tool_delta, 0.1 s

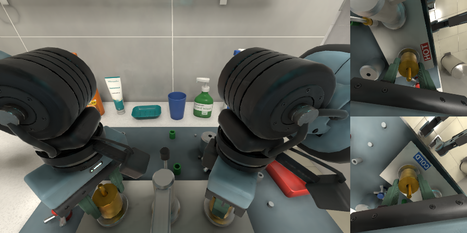R 87 268 129, 0 100 0, -52 0 -85, 40. L -123 268 128, 0 100 0, -52 0 -86, 40. Base. Camera 359, 0 58 82, 100 0 0

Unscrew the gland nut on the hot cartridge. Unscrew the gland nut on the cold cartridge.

R500499502500499488511 L501500501500500488511
